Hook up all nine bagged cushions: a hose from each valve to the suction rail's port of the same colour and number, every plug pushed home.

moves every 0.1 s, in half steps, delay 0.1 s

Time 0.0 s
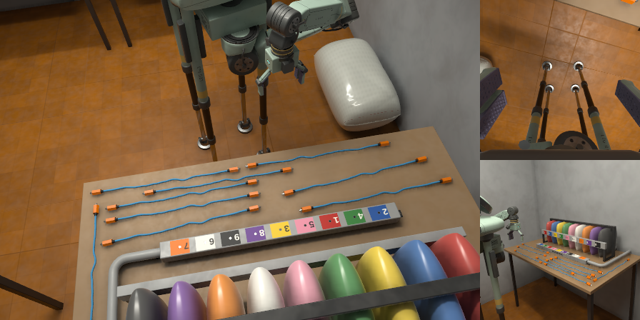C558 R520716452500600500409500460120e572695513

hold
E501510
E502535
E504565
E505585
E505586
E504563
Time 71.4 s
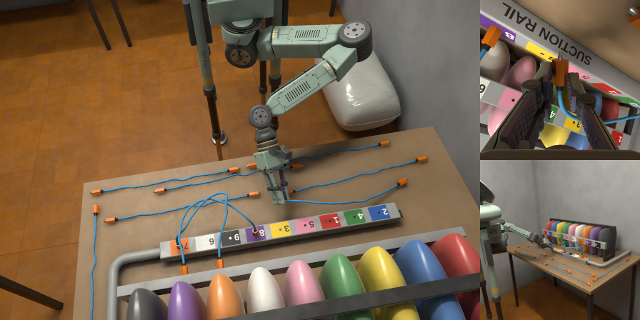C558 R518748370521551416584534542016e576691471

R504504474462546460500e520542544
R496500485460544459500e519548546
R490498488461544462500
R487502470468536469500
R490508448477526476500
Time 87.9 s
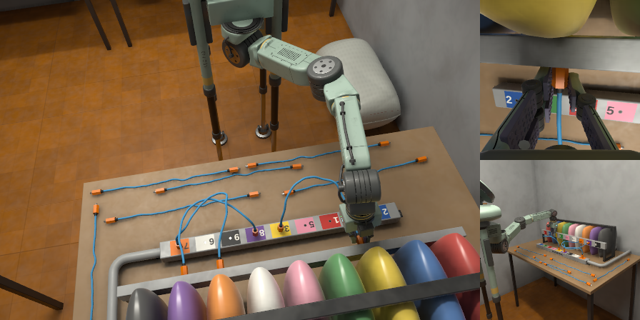C558 R565734336518598492403517483016e549687430

R500500502500500500514
hold
hold
hold
hold
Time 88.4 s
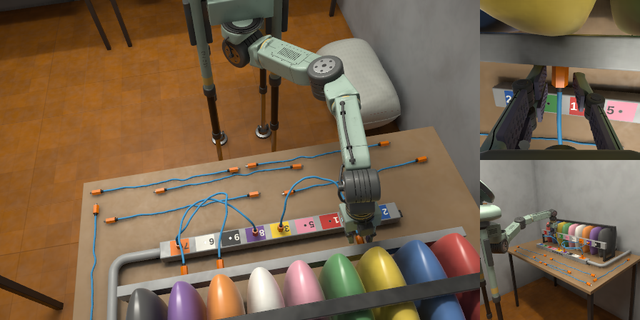C558 R565734336518598492403517483030e549686430

hold
R495472503
R491444509500502500500
R482416522502512500500
R476406537502524502500e509450532
R464426561501532504500e537450562
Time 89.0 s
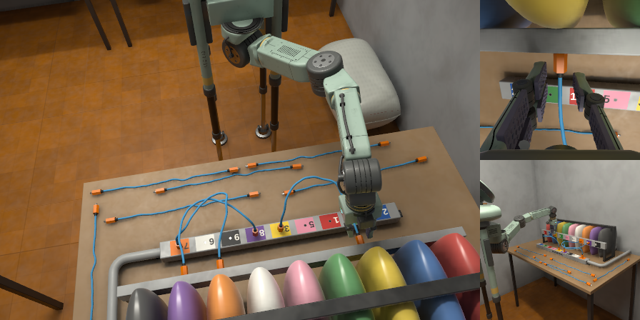C558 R562721339517598492402516489030e549679434

R450458587503540505500e557462586
R440484600505546507500e562476593
R436496601505548507500e555488590
R436500601505550507500e548498582
R436502601507550507500e541506573
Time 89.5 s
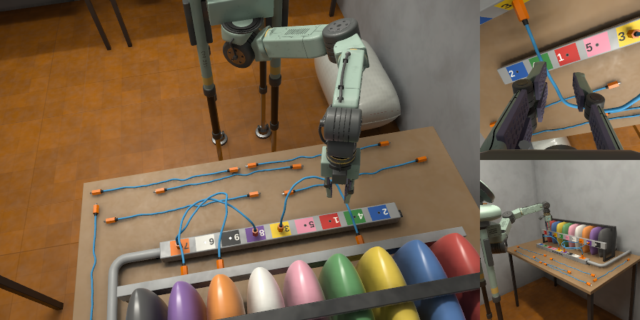C558 R549712360511599488404514524030e561672453

R435502603507552507500e536508568
R436504601507554507500e533516562
R438518598507552509500e532528554
R443538590507552509500e531540545
R459572567507552507500e532558529
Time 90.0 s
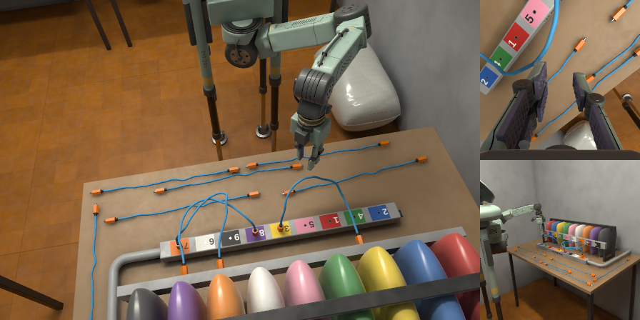C558 R531715389500599490428507569030e573678474

R476600539507550507500e529574511
R487620518507548507500e525584498
R495620503505542507500e519582495
R500614488503536505500e511574483
R502604472501528504500e504562476
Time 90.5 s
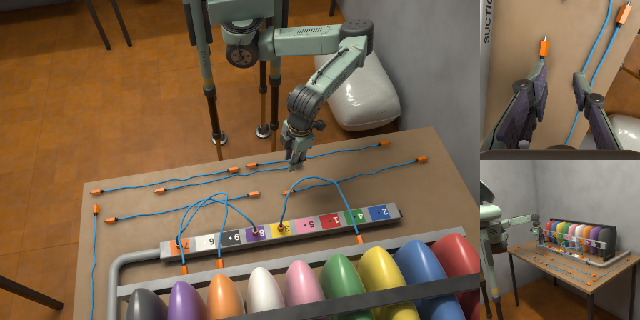C558 R526742396491600496463500593030e578698474

R506566460500516502500
R507532457
R505508470
hold
hold
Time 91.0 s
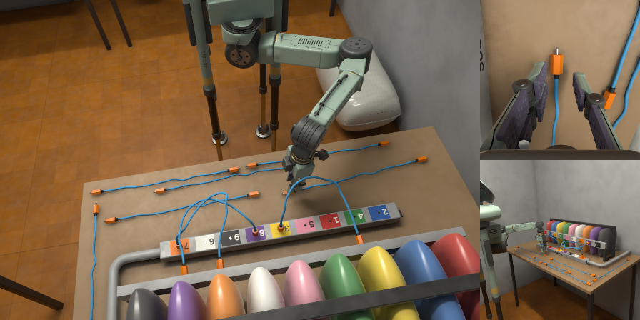C558 R527755388489599498473499596030e577703468

hold
hold
hold
R500498498
hold
hold
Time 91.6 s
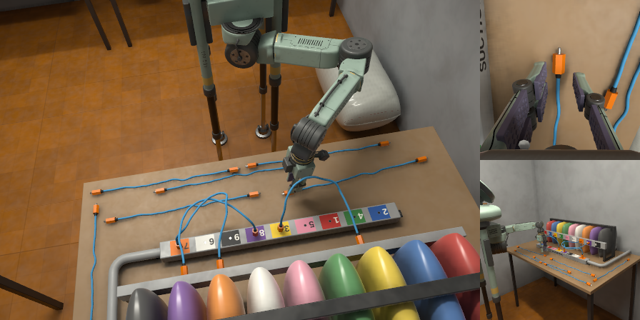C558 R527754387490599497473500596030e577703468

hold
R502514500500502500500
R502530500500504500500
R502542500
R500546500500502500500e500520498
R500536498500502498500e500514498
